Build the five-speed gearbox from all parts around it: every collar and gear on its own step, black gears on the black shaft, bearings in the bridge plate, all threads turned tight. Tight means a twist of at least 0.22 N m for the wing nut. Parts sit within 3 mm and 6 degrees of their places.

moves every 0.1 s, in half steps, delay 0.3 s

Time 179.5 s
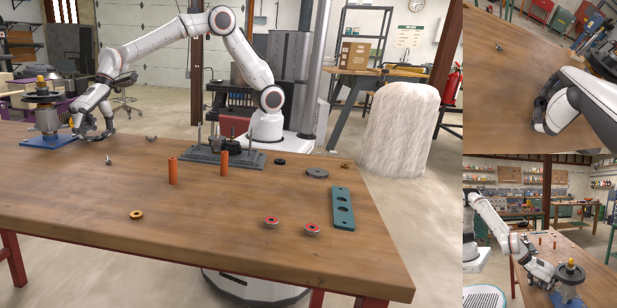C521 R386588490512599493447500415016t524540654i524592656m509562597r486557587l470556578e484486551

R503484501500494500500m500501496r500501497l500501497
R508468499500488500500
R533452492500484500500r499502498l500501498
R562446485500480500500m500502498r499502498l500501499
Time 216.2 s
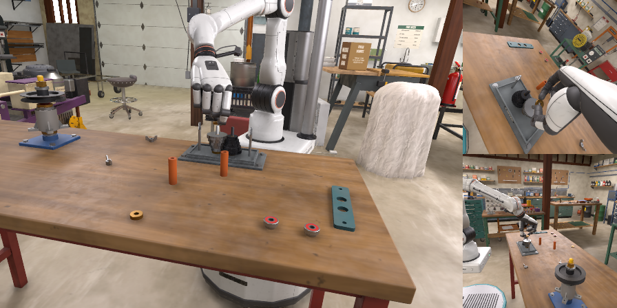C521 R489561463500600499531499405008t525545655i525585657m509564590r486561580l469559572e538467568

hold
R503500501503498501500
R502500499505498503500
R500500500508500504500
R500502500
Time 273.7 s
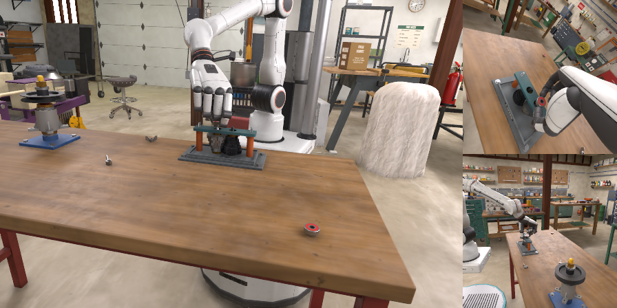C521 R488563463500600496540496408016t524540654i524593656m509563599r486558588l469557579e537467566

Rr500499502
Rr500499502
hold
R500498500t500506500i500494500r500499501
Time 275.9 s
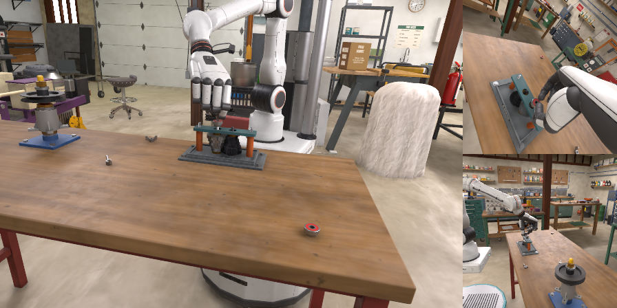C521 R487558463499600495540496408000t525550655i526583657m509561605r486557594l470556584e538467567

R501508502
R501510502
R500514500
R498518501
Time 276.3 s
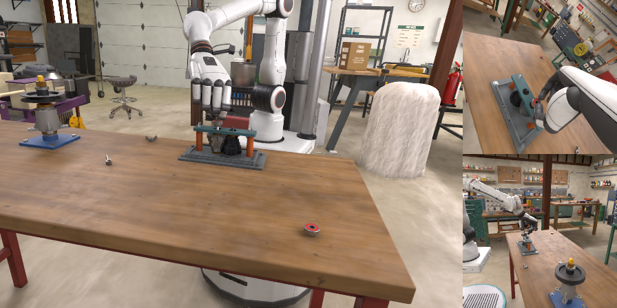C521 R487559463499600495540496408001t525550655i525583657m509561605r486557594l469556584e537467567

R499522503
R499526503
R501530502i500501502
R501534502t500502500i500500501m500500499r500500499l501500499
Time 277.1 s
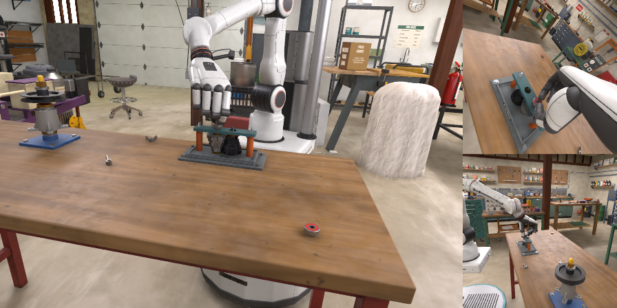C521 R487563462500600494540495408000t524552652i526581654m509561605r486557593l470556584e536467565

R501530504t500492505i498507505m499500503r500500503
R501530504t500490506i498508506l500500502
Rt500489507i497510507
Rt500487508i497511508
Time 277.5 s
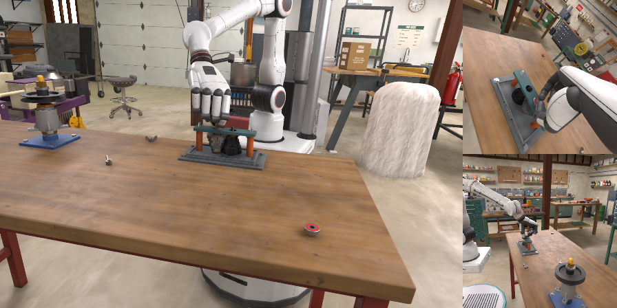C521 R487565462500600494540495408000t524555649i527579651m509561604r486557592l470556583e536467565

Rt500486509i497513509
Rt500484510i496514510
R501518504t501481510i497517510
R501498504t500482510
R505472494503500501500t500479507i496521507
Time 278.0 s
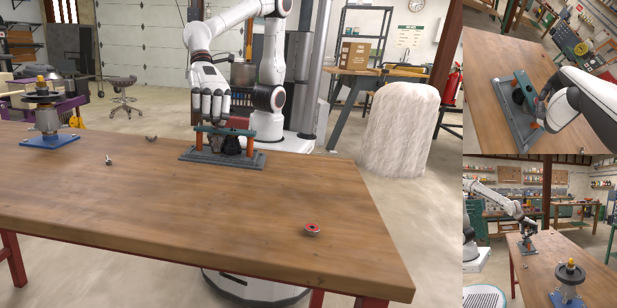C521 R487564462500600494540495408000t524554651i526580653m509561605r486557594l469555584e536467565

R509440482t499489501i496522504
R523428459500502500500t500501496i500503496
R536448434t500507495i502493495
R545476417502502499500i502490496
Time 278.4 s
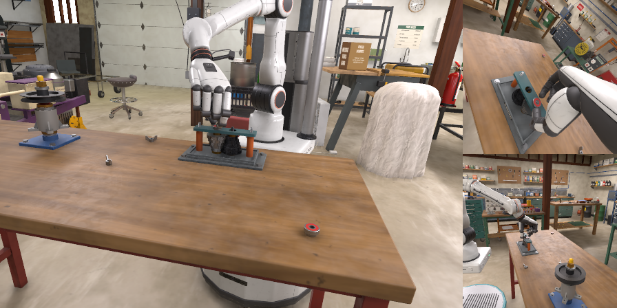C521 R488560462499600495540496408026t524533660i523600662m508561606r486557594l469555584e537468566

R548494412
R548508412500502500500
R549514411497504499500
R548522412
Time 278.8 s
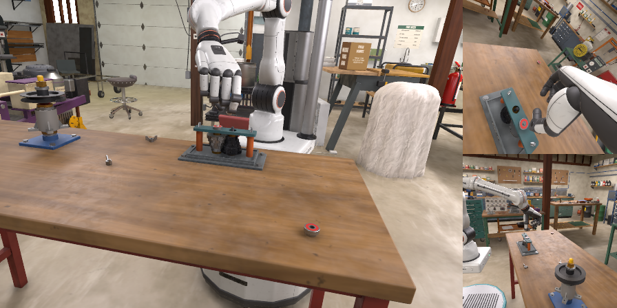C521 R496550447499600497539498408020t524537655i524596657m508561605r486557594l469555584e533468561

R548526412497502499500
R546528414498502501500
R546530414
R546532414496504499500
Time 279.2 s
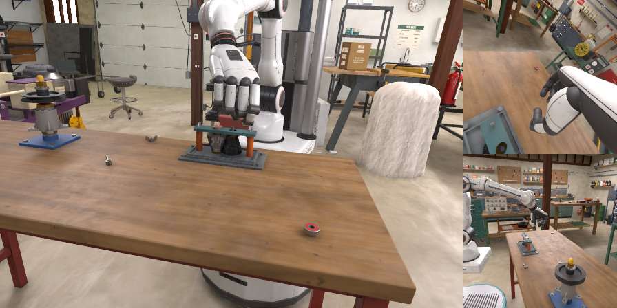C521 R506554427500600499537499407019t524538655i524596657m508561605r486557594l469556584e529469548

R546532414497504499500
R546532414
R545532417497502499500
R546534414
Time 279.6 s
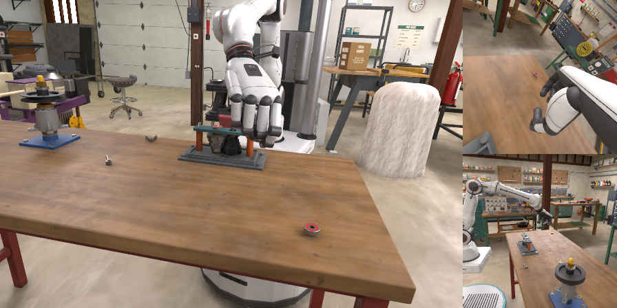C521 R516561408499600500535500406019t524538655i524596657m508561605r486557594l469556584e528474533

R545534417496504499500
R543534417
R540532422498502501500
R535528437498502501500
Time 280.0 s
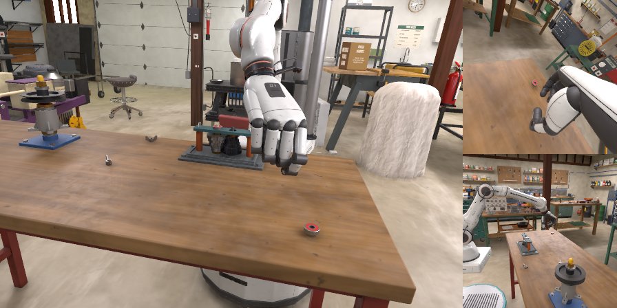C521 R527568390500600501534501406019t524538655i524596657m508561605r486557594l469556584e528483516

R523524455497502499500
R511514476
hold
R498498501
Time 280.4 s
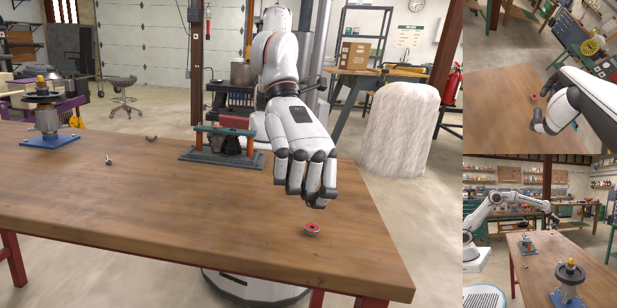C521 R535575374499600502532502405019t524538655i524596657m508561605r486557594l469556584e530493504

hold
hold
hold
hold
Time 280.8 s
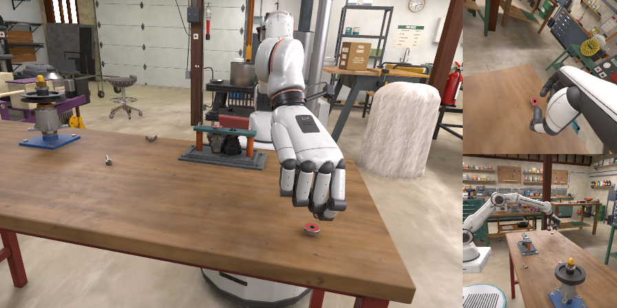C521 R536577372500600501532501405019t524538655i524596657m508561605r486557594l469556584e530494503

R497496503
hold
hold
hold
R504514492
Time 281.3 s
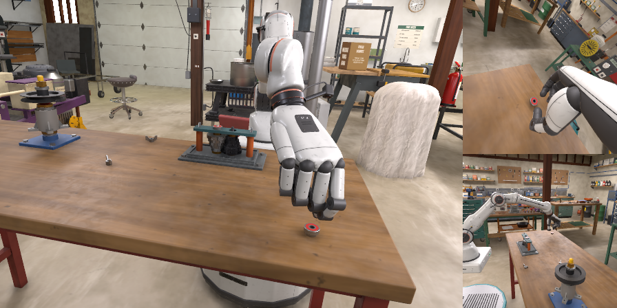C521 R536577372500600500532500405019t524538655i524596657m508561605r486557594l469556584e530494503

R510530484
R510542484
R507542489
R503532495
R500518500
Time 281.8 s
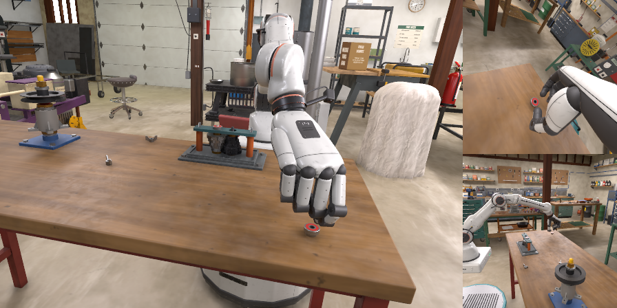C521 R537581369500600501532501405019t524538655i524596657m508561605r486557594l469556584e530497500

R499506503
hold
hold
hold
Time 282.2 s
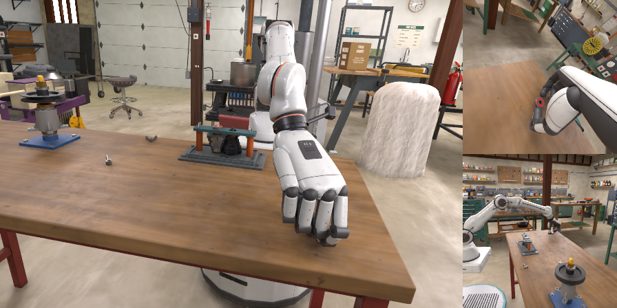C521 R538588368500600501532501405019t524538655i524596657m508561605r486557594l469556584e530499498

hold
hold
hold
R501496502
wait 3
Rt500503500i500495500
hold
Ri500494500
Rt500502500i501494500
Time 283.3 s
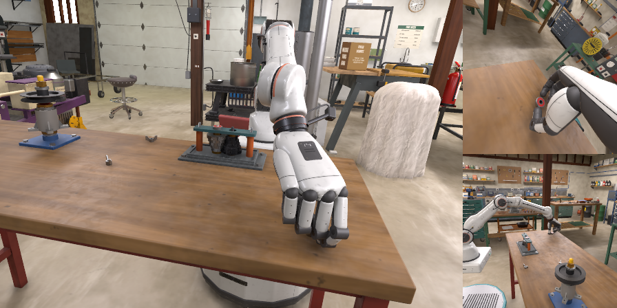C521 R538588368500600500532500405019t524538655i524596657m508561605r486557594l469556584e531499498

Rt500503500i501494500
Ri501494500
Rt500500499i500498498m500501500r500500499
Rt501504497i501495496m500501497r500501496l501500497
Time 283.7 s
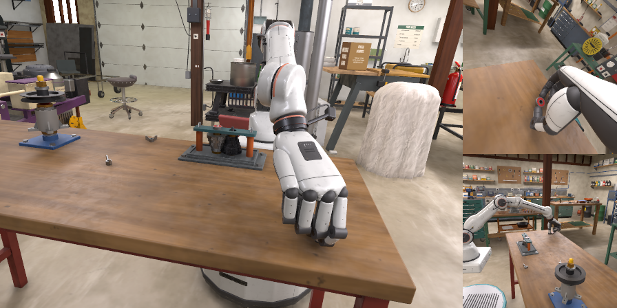C521 R538588368500600500532500405012t524541655i525589657m508561605r486557594l469556584e531499498

Rt501508496i501492495m501500495r500500496l501501496
Rr500500496
Rt501509497i501491497m500500495r500500496l501501496
Rm500500495r500500496
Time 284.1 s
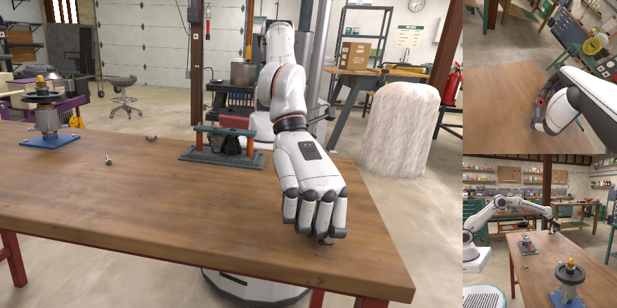C521 R538588368500600500532500405011t524542654i525587656m509562603r486558591l470556583e531499498

Rt501509498r500501496l501501497
Rm500500496r500501496l500501497
Rm500500496r500501496l500501497
R499490504
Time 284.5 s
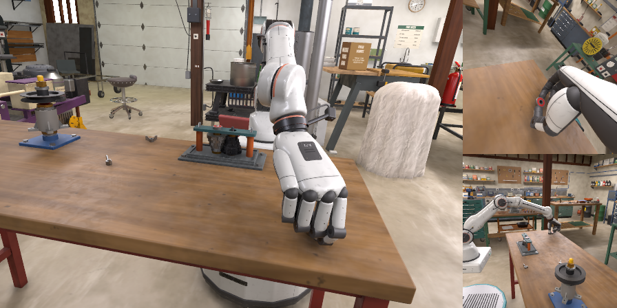C521 R538588368500600500532500405010t524542654i525586656m509562597r486557587l470557578e531499498

R497478505m500501496r499501497l500501497
R492464521
R481456546
R470454570m500502498r500502498l500501499
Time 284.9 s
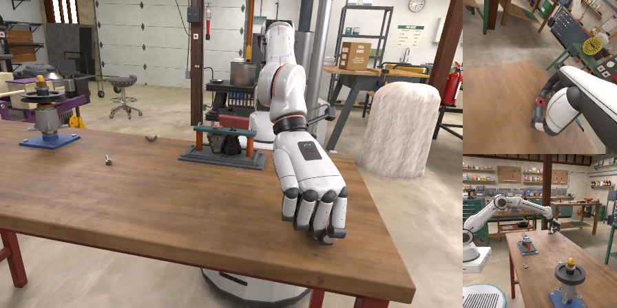C521 R538587368500600500532500405010t524543654i525587656m509562592r486558583l470558575e531498499

R464458585
R461464594
R461466596
R459468595
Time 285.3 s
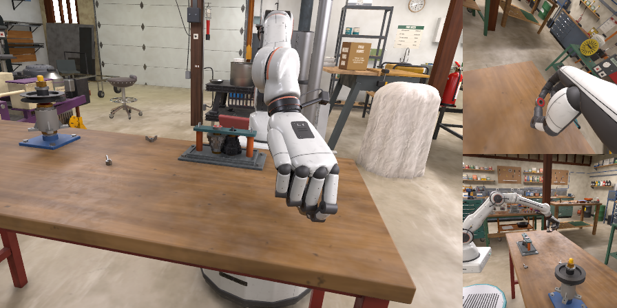C521 R533578379500600499532499405011t524543654i525587657m509564589r486560580l469560573e529486511

R461470594
R459472597
R459472597
R460474599
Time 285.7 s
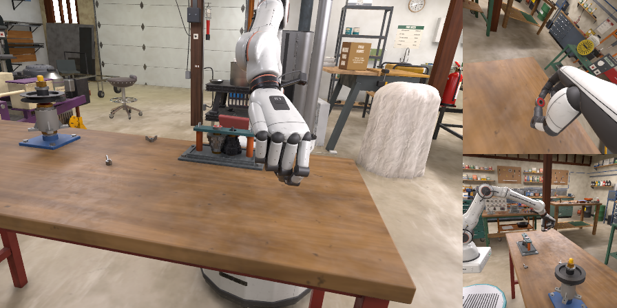C521 R525571399500600499532499405011t524543654i525587657m509565589r486560579l469560572e529476529

R460474599
R460474599
R459476597504500501500
R459478597
